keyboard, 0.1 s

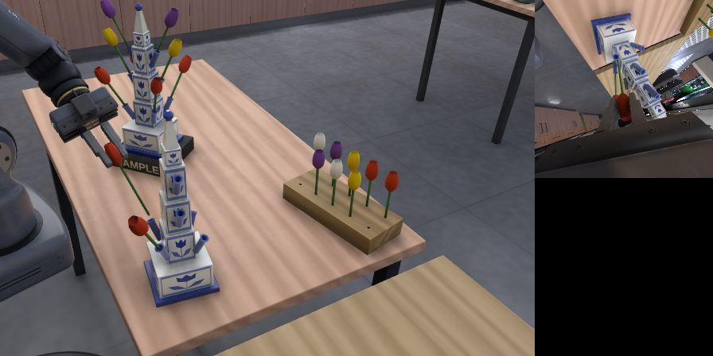R -259 508 816, 61 58 -54, 75 -22 62, 21. Base. Camera 759, 2 56 83, 100 -3 0

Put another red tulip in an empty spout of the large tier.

> d2 f1 s1 j1 x1
